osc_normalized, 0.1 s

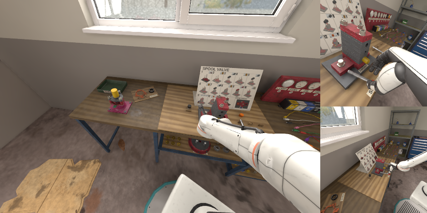R 521 134 75, 32 16 -93, 67 -74 11, 28, tips 21 42 176, 33 91 178, 9 92 178, -14 57 94, -30 56 85. Base. Camera 6 203 687, 56 40 -73, 58 -82 0

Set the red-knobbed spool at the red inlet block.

[0.006, 0.006, -0.018, 0.000, 0.000, 0.000, 0.58, 0.000, 0.000, 0.000, 0.000, 0.000, 0.000, 0.000, 0.000, 0.000, 0.000, 0.000, 0.000, 0.000, 0.000, 0.000, 0.000, 0.000, 0.000]
